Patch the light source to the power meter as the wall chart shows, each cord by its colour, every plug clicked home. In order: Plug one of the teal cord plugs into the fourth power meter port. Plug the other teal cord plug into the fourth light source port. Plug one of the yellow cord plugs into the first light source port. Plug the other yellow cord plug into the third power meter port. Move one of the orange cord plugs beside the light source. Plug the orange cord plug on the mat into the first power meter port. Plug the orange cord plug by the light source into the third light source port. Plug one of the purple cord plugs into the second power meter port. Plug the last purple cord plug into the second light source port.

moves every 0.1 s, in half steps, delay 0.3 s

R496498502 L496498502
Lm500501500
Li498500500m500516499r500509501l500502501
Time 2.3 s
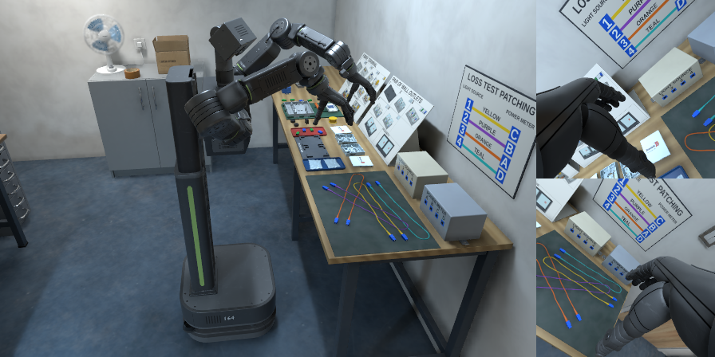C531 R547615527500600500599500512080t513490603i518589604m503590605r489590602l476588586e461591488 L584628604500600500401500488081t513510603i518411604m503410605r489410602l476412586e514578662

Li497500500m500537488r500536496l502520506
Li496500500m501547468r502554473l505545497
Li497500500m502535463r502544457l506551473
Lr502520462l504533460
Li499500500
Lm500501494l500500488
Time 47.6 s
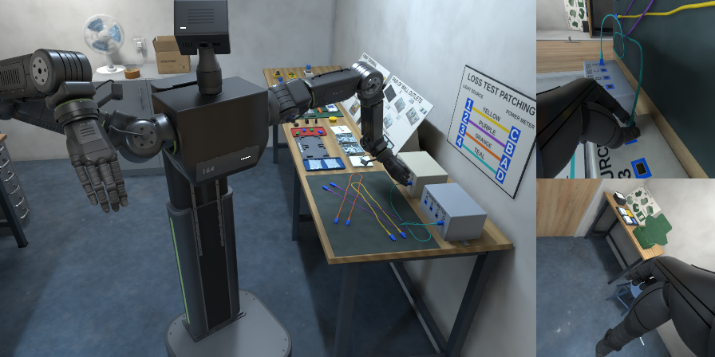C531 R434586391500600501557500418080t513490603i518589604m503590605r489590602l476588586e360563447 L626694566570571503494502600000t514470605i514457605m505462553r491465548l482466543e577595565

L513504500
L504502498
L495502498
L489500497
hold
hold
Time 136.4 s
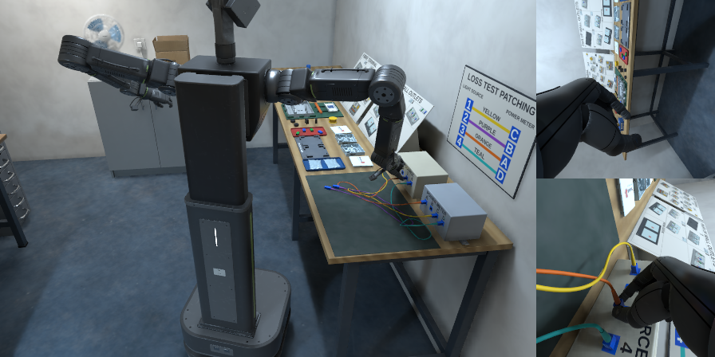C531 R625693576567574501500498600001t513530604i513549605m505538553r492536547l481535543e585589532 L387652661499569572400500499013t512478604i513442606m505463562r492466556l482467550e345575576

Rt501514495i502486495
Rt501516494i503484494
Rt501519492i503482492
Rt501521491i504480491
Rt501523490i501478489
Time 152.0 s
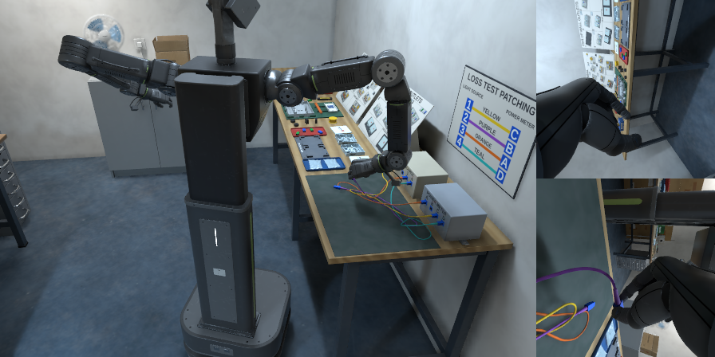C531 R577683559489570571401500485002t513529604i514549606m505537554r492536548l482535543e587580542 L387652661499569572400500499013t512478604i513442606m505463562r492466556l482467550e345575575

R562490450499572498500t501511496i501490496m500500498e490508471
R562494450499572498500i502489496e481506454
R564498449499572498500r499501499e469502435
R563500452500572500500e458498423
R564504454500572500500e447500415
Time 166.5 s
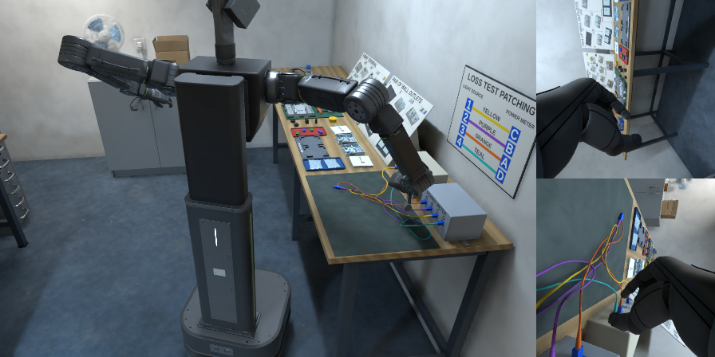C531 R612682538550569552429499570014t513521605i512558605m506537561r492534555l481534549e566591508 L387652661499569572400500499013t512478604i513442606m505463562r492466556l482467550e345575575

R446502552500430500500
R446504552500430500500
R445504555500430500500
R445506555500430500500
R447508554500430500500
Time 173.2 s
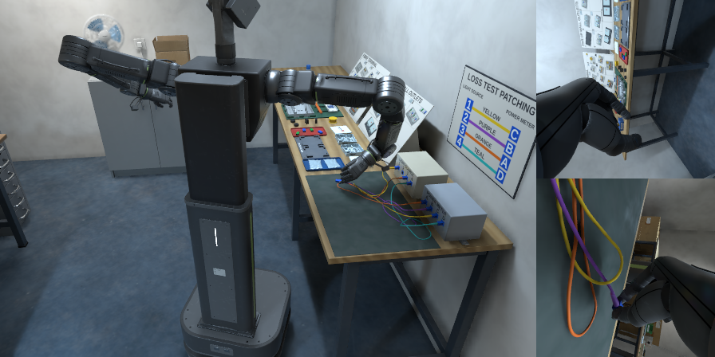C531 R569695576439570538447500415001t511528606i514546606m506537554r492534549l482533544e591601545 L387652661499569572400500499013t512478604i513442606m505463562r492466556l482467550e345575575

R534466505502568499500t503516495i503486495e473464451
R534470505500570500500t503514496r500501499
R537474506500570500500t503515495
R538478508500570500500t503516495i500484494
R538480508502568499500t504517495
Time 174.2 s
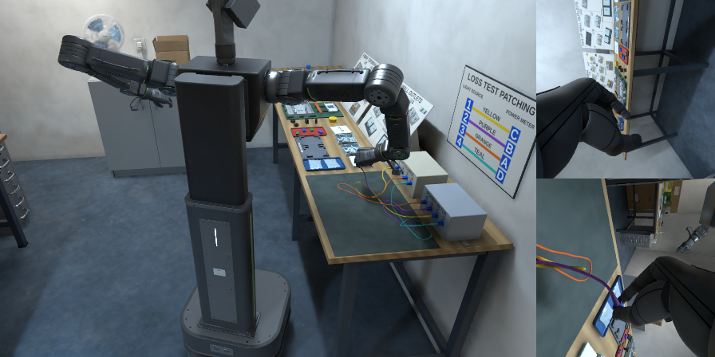C531 R586681579502570572400501502001t511528606i513547606m506538553r491536547l482535543e580587524 L387652661499569572400500499013t512478604i513442606m505463562r492466556l482467550e345575576

R542498512502568499500e463516454
R545500513502568499500e463526454
R546504515500570500500e459538451
R546506515500570500500e457548452
R547510517499568498500t502517495e456568453
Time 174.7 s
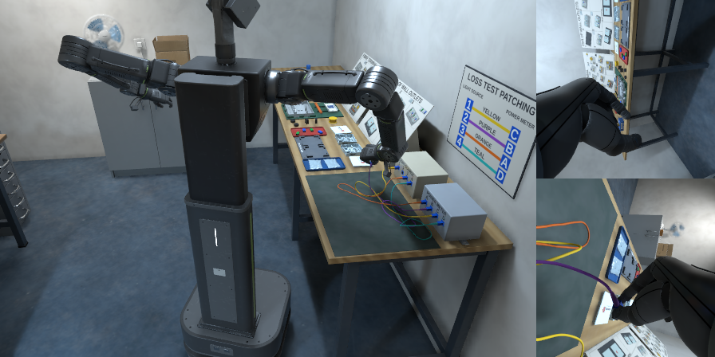C531 R597680582538570561414501552001t511528606i513547606m506538553r491536547l482535543e573587515 L387652661499569572400500499013t512478604i513442606m505463562r492466556l482467550e345575576

R546516515501568497500e456588458
R547520517501566497500
R541524515500562500500
R539528514500554500500e448634486
R536534513500540500500
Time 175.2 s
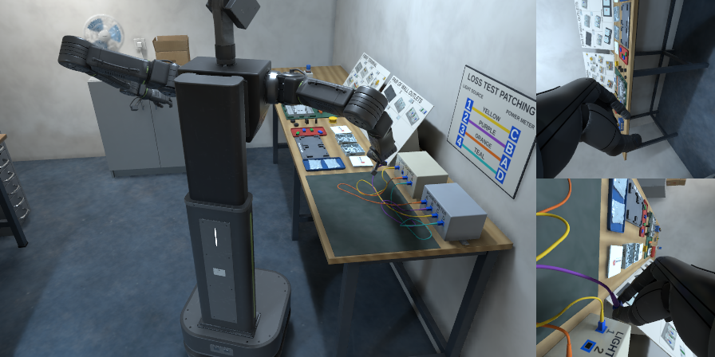C531 R608682584564569534452501588001t510528606i514547606m506538553r491536547l482535543e564598505 L387652661499569572400500499013t512478604i513442606m505463562r492466556l482467550e345575575

R537540510500526500500
R531542509500514500500
R525540505
R515526503
R507512501t504513496i502487496
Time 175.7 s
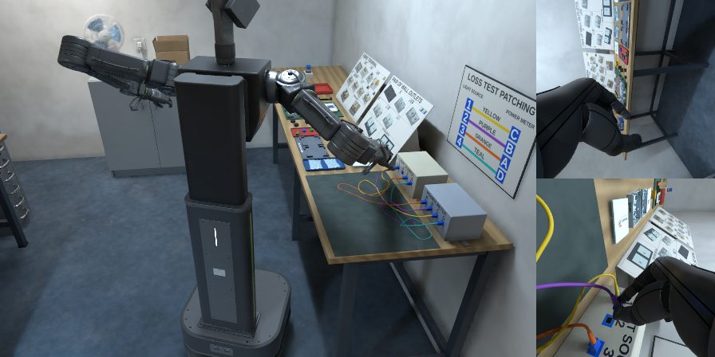C531 R617689585571569509486501599001t510528606i514547606m506538553r491536547l482535543e556623503 L387652661499569572400500499013t512478604i513442606m505463562r492466556l482467550e345575576

Rt503510497i501490497m500500501r500500501l500500501
Rm500499502r500500502
Rm500499503r500499502l501499502
Rt503512497r500499502
R503498501504506503500
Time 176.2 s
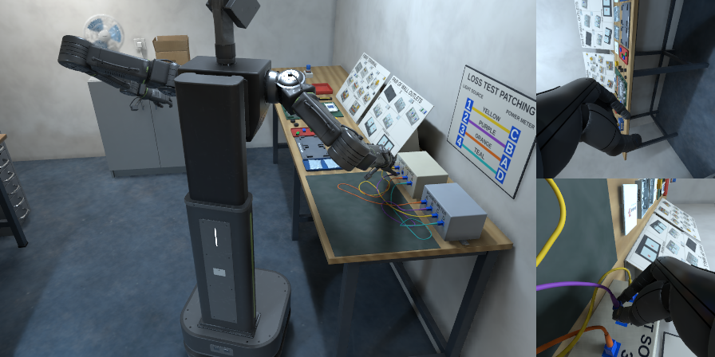C531 R620694586572569508489500599002t510528606i514546606m506538553r491536547l482535543e557628505 L387652661499569572400500499013t512478604i513442606m505463562r492466556l482467550e345575576

R505496502510514506500
R506496504513518507500
R505496504515520508500
R505496504514520506500
R506494504514520506500
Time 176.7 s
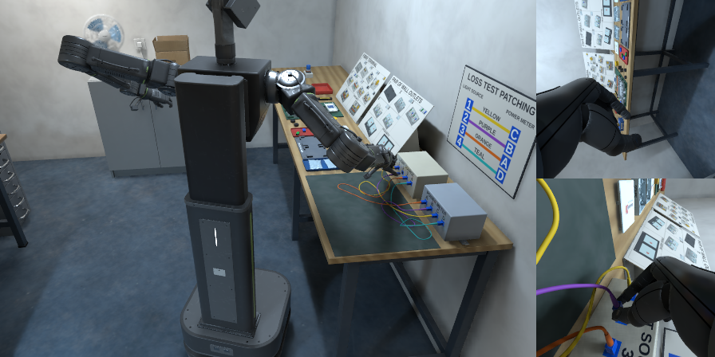C531 R621694586571570506494497600002t510527606i513546606m506537556r492535550l482534545e556629505 L387652661499569572400500499013t512478604i513442606m505463562r492466556l482467550e345575576

R505496502511514503500
hold
hold
hold
hold
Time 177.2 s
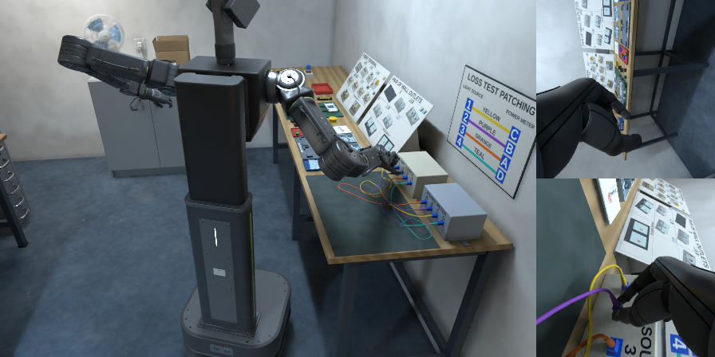C531 R622693587568573504507487599002t510527606i513546606m506537556r492535550l482534545e550637506 L387652661499569572400500499013t512478604i513442606m505463562r492466556l482467550e345575576

hold
R500498504499498503500
hold
R505500504
R508500503
R508500503
R507500501
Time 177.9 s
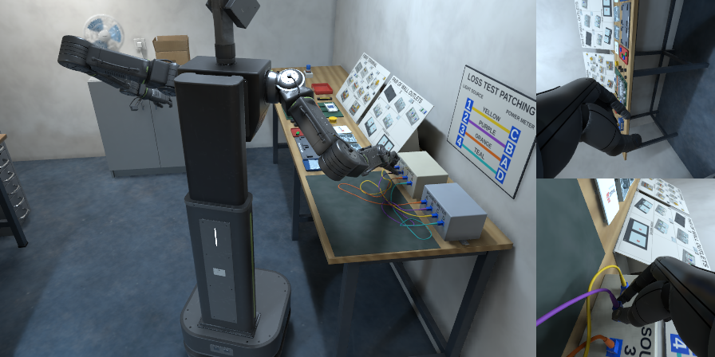C531 R622693587568574505507487599002t510527606i513546606m506537556r492535550l482534545e551636506 L387652661499569572400500499013t512478604i513442606m505463562r492466556l482467550e345575576

R509500500
R509500500
R510500502t501512497i502491497m500500501l500500501
R510502502
Rt501514496i502490497
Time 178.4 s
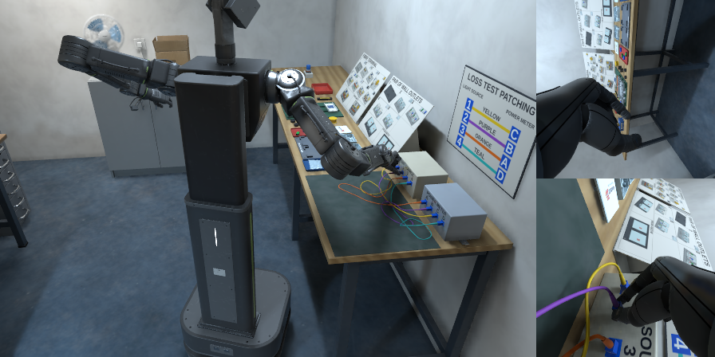C531 R623693587567574505507487599002t511527606i513546606m506537556r492535550l482534545e552636507 L387652661499569572400500499013t512478604i513442606m505463562r492466556l482467550e345575576

Rt500515495i501489496m500500499r500501499l500501499
Rt500516495i501487495m500500498r500501498
Rt501517495i502486495l500501498
Rt502518494i503485494m500500498r500501498
Rt502521493i503481493r500500499
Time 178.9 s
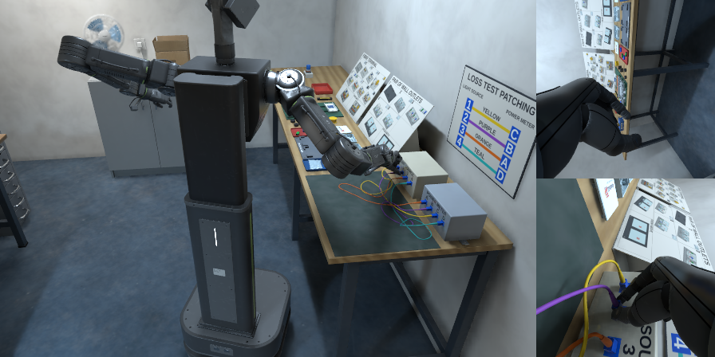C531 R624693587567574505507487599001t511528606i514546606m506537556r492535550l482534546e553635507 L387652661499569572400500499013t512478604i513442606m505463562r492466556l482467550e345575576

R507502501t503531486i503472485
R511502499t505538480i505465478
R513504498t506539479m500501499
R517504498l500500499
R520504499
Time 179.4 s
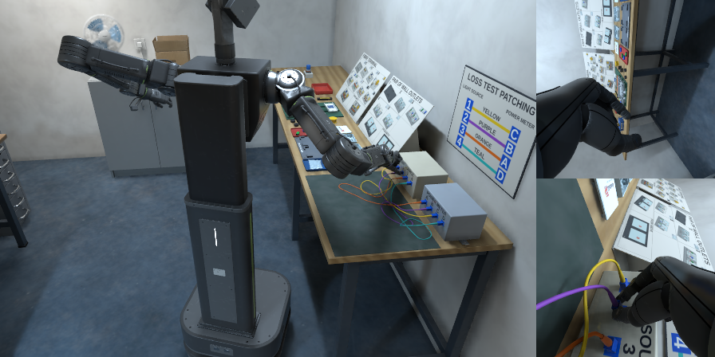C531 R624693587567574505507487599001t511528605i515545606m506537554r492536548l482535544e553635507 L387652661499569572400500499013t512478604i513442606m505463562r492466556l482467550e345575576

R522504500r500501499
R524506499
R525506501
R521506498
hold
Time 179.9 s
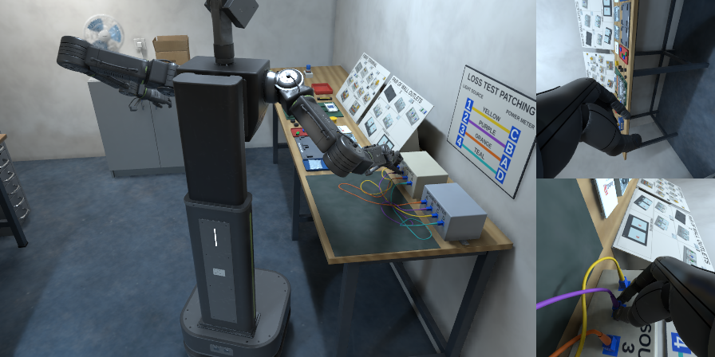C531 R625693587567574505507487599001t510528605i514544606m506538553r492536547l481535543e555634508 L386652661499569572400500499013t512478604i513442606m505463562r492466556l482467550e345575575

hold
hold
R510504497
R500504496
R494504496
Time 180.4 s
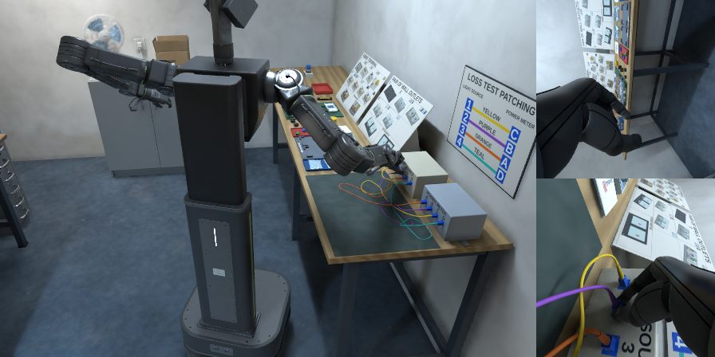C531 R626693587567574505507487599001t511528605i514545606m506538553r492537547l481535543e556634508 L386652661499569572400500499013t512478604i513442606m505463562r492466556l482467550e345575575

R489502497t507538480i507465478
hold
R494500496
hold
Rt510537481
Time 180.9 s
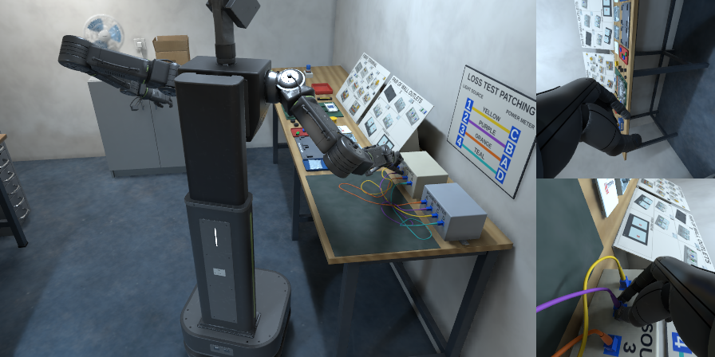C531 R625693587567574505507487599000t508529605i514545606m506538553r492537547l481535543e554635507 L387652661499569572400500499013t512478604i513442606m505463562r492466556l482467550e345575576

hold
Rt508529487i506472485
Rt503510497i502490496
R496500497t500499500i500501500
Rt500498500
R497498499t500498500i499500500
R496490500t500498500i500500499
R493480499500498500500t501495500i500504499m500500501r500499501l500500501
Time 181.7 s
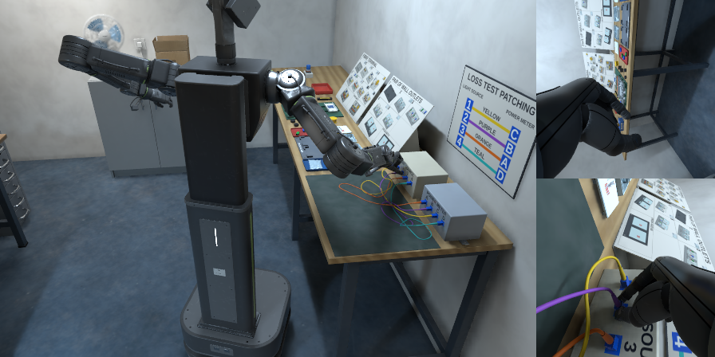C531 R625693587567574505507487599001t508529605i514548607m506538553r492537547l481535543e554635507 L387652661499569572400500499013t512478604i513442606m505463562r492466556l482467550e345575576

R483462497497490499500t503492500i500510498m500501503r500500503
R473444496496482497500i499511498m500500504r500499504l501498504
R461428493493474495500t503497499i499506499m500499507r500497504l501499503
R449420492493466495500i499501500r500498505l501499505
R442418492490462494500t502501500m500499505
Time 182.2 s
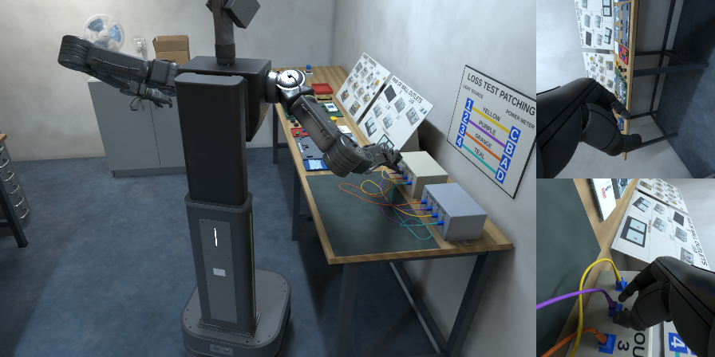C531 R624690586567574506505488599009t509523605i513553606m506538554r492536548l481535543e554632506 L387652661499569572400500499013t512478604i513442606m505463562r492466556l482467550e345575576

R435420491490460494500m499500502l500499503
R427420490492460493500r500500502l500500501
R424422487492462493500m500500501l500500501
R431432488495470494500
R439446491495476496500
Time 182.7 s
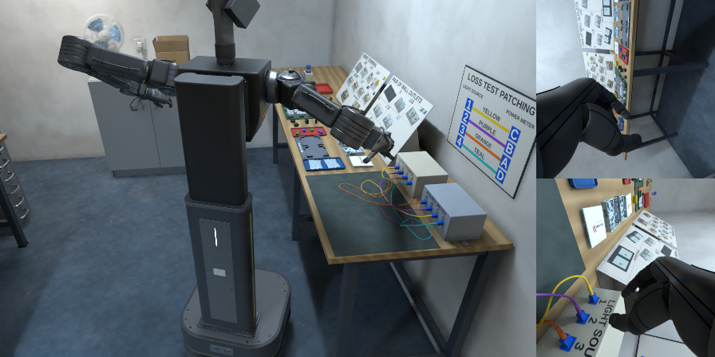C531 R613673585568572517481494598014t512521605i512559605m506537562r492534554l482533549e556605500 L387652661499569572400500499013t512478604i513442606m505463562r492466556l482467550e345575576

R444454493497480499500e482398523
R459466494499486498500e499400537
R480480497e508428534
hold
R502498499
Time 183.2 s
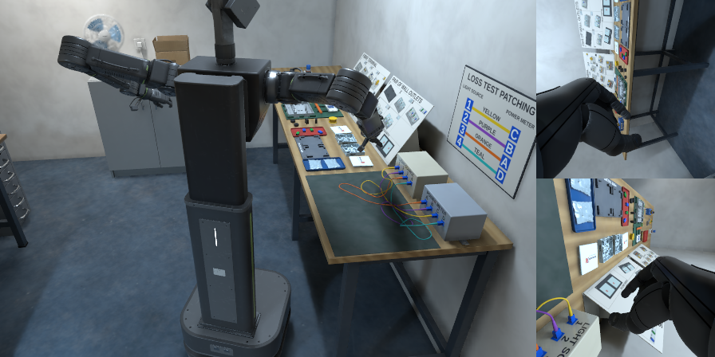C531 R598659583565570529460500592014t513521605i512558605m506537562r492534556l482533550e551580501 L387652661499569572400500499013t512478604i513442606m505463562r492466556l482467550e345575575

hold
hold
hold
hold
hold
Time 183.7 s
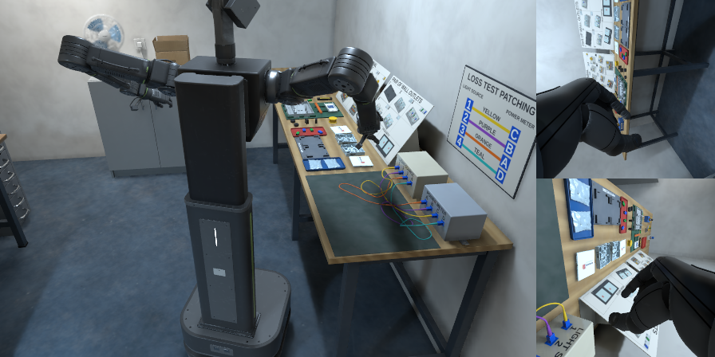C531 R595657582565569531457500590014t513521605i512558605m506537562r492534556l482533550e552571505 L387652661499569572400500499013t512478604i513442606m505463562r492466556l482467550e345575575

hold
hold
hold
hold
hold
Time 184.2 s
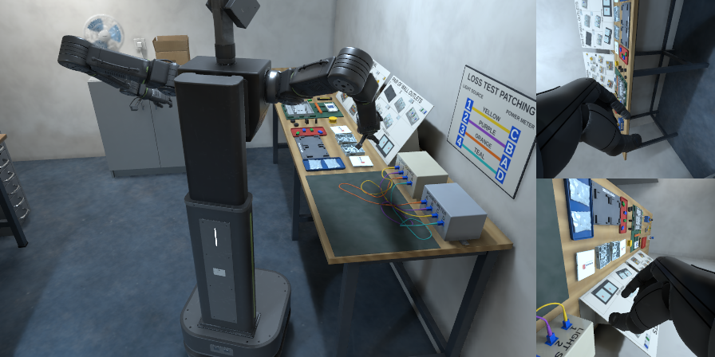C531 R595657582565569531457500590014t513521605i512558605m506537562r492534556l482533550e552571505 L387652661499569572400500499013t512478604i513442606m505463562r492466556l482467550e345575576

hold
hold
hold
hold
hold
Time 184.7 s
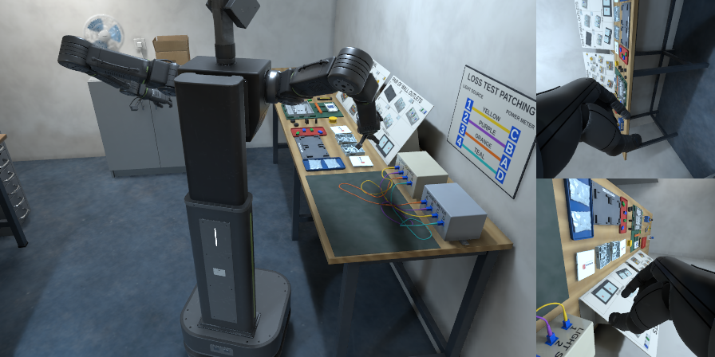C531 R595657582565569531457500590014t513521605i512558605m506537562r492534556l482533550e552571505 L387652661499569572400500499013t512478604i513442606m505463562r492466556l482467550e345575576

done
